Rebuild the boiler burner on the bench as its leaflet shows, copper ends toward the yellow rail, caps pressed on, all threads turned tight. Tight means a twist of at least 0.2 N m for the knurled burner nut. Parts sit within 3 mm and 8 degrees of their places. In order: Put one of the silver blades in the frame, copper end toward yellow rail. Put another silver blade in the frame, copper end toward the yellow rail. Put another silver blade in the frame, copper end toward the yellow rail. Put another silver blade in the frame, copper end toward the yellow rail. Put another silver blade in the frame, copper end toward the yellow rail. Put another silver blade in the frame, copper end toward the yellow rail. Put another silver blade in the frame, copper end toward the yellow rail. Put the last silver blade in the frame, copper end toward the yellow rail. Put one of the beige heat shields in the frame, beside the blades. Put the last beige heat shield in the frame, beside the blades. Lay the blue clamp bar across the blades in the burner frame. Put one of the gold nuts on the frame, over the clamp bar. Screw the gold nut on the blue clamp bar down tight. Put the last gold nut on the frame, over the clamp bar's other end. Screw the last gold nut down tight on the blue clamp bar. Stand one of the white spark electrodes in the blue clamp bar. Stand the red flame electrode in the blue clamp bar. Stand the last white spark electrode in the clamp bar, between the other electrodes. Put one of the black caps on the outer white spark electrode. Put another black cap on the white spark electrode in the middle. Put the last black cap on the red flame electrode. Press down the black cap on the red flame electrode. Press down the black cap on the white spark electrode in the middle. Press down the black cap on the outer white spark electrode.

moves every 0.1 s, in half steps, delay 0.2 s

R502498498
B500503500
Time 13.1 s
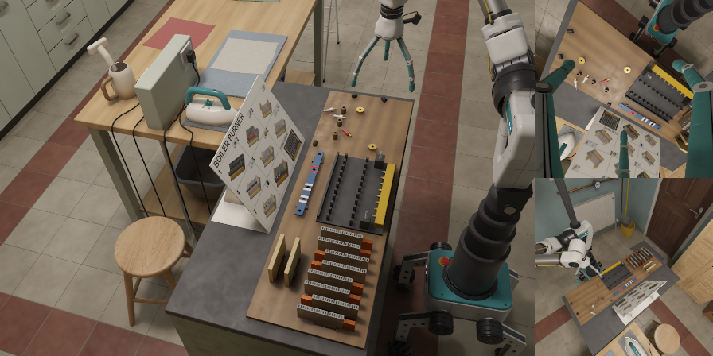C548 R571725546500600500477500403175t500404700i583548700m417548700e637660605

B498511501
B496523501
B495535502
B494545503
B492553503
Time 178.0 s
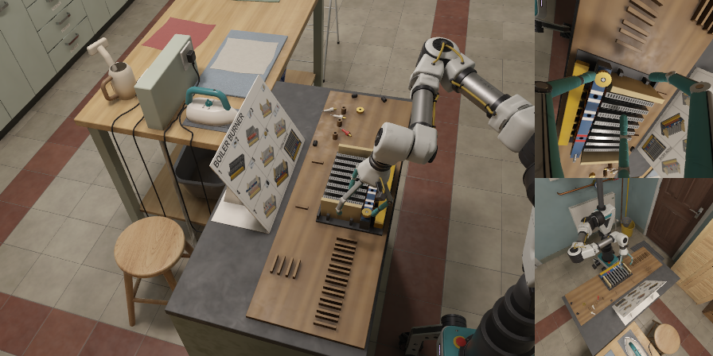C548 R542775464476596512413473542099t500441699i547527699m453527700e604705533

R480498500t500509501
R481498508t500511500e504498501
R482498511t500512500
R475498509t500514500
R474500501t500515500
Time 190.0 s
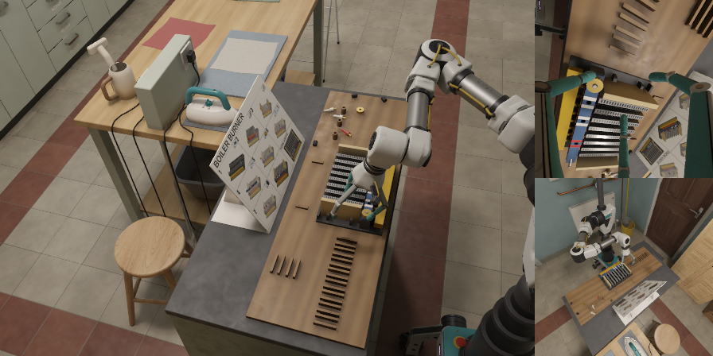C548 R538776462476596512414474543100t500440699i547527699m453527700e602705532

R501498484t500514500
R539498468t500501500
R567496486t500494500e523496514
R569496520t500492500e556502537
R538498554e571508546
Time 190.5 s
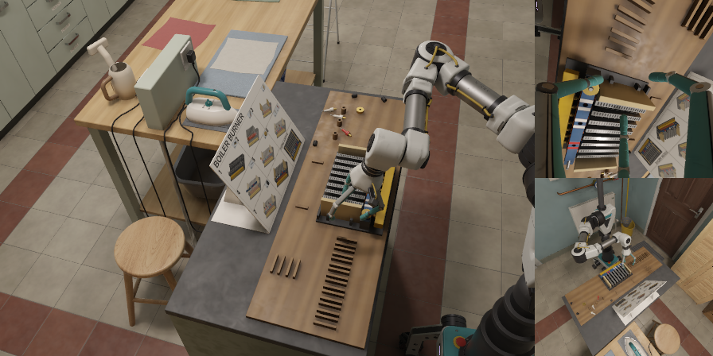C548 R540776460476596512414473543092t500451699i547527699m453527700e601705532

R502498567e564510539
R485498550
hold
R497498505
hold
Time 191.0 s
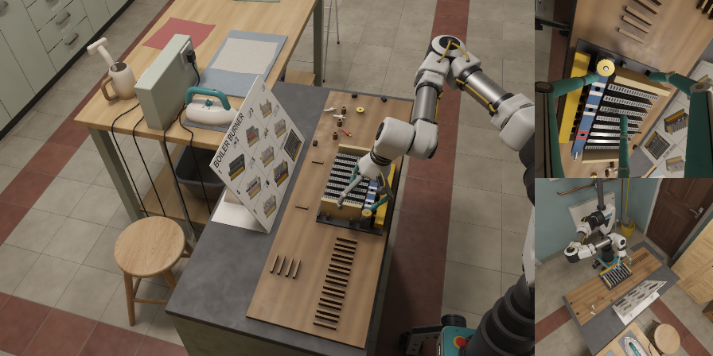C548 R543776471476596512414473543096t500446699i547527699m453527700e611706538

hold
R496498487
R490498477
R493496473
R500498476
R503496473
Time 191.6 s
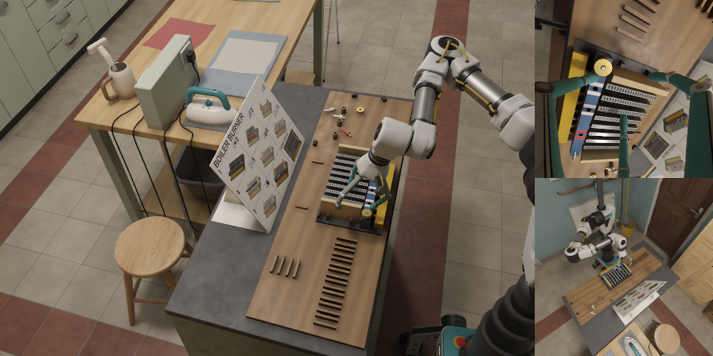C548 R542776470476596512414473543096t500446699i547527699m453527700e609706537

R502496469
R496496468
R490496467t500499501
R484496468
R479496473
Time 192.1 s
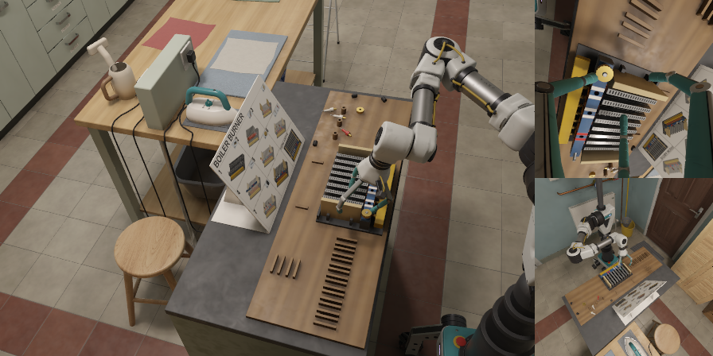C548 R543777467476596513413473541096t500446699i547527699m453527700e606705535

R477496488t500506500
R480496500t500507500
R483496509t500508500
R482496511t500511500
R473498507t500514500
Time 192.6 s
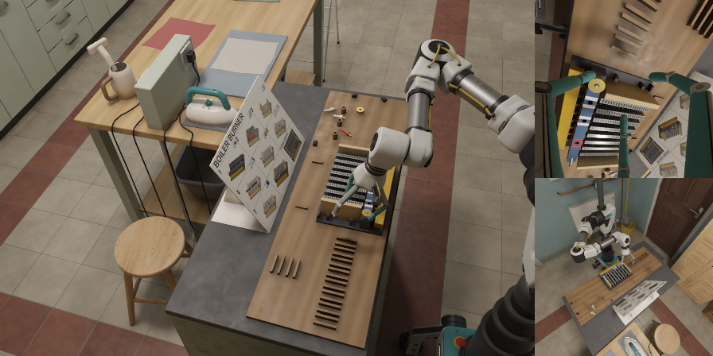C548 R539776462477596512413473542101t500438700i547527699m453527700e602705532

R469498498t500517500
R494498481t500521500
R533498472t500518500e498496498
R567496488t500499500e528496519
R571496522t500493500e555500535
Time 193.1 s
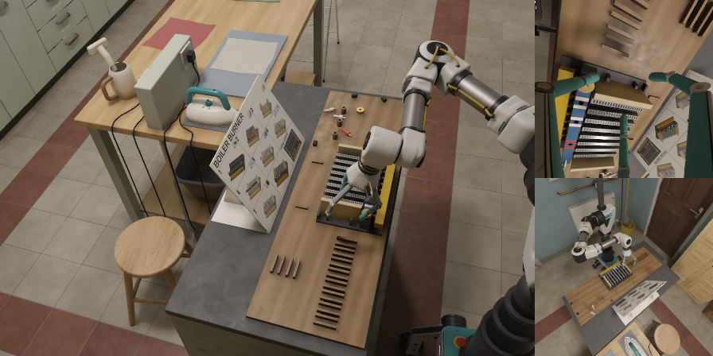C548 R535777462476596512414473543091t500453699i547527699m453527700e600706531

R536498554t500491500
R500498567t500495500
R479498540
R476498504
R488498480
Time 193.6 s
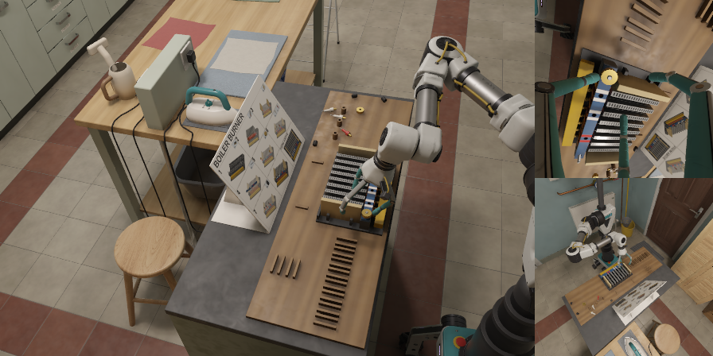C548 R543776469475596512414473543096t500446699i547527699m453527700e610706538

R499496474
R503496473
R503496471
R497496470
R490496469
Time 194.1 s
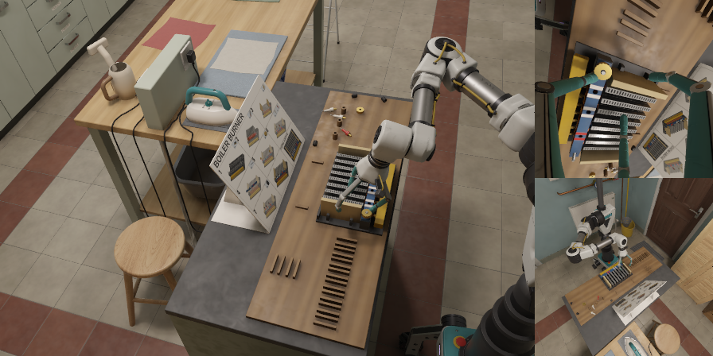C548 R542777468476596513413473542096t500446699i547527699m453527700e606706535

R484496470
R480496479t500504500
R480496489t500507501
R480496500t500508501
R483498507t500509501
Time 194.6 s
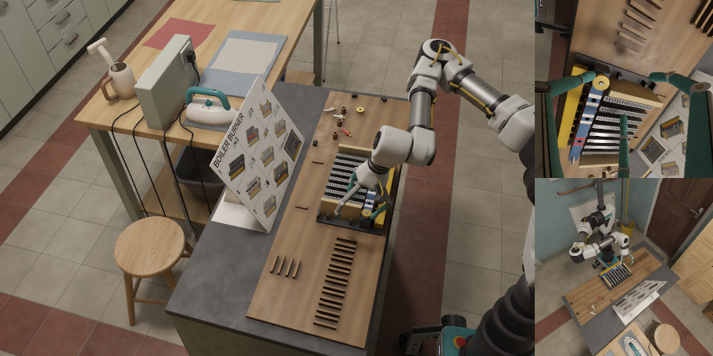C548 R540776463476596513413473542099t500440699i547527699m453527700e602706532

R482498511t500512500
R473498507t500515500
R469498498t500518500e491496494
R492498479t500522500
R527500469t500520499
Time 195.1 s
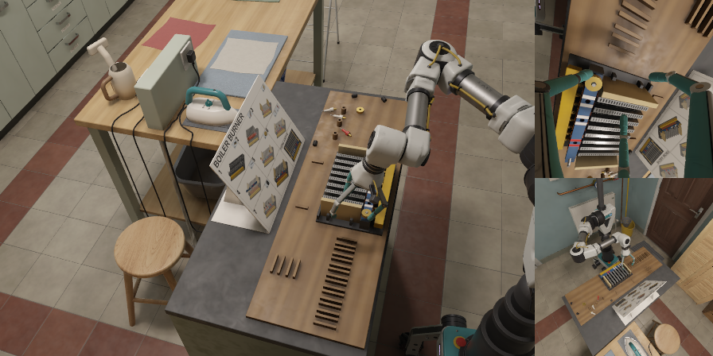C548 R537776463477597512413474543104t500433699i547527699m453527700e601706532

R541496468t500501500
R531496478t500492500
R510498490t500490501
hold
Rt500497500
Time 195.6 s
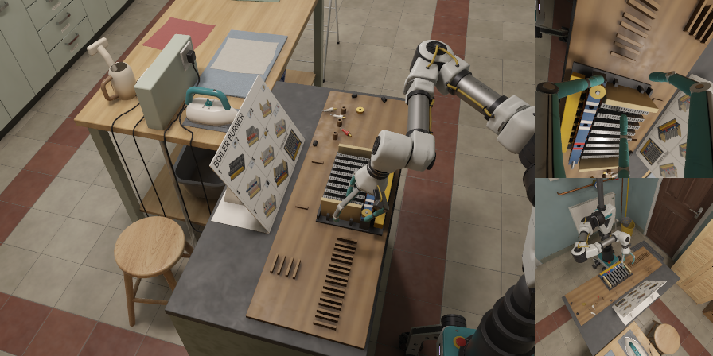C548 R540776459475596512414472543093t500450699i547527699m453527700e599705531

hold
R507494503
R517488517
R522484522
hold
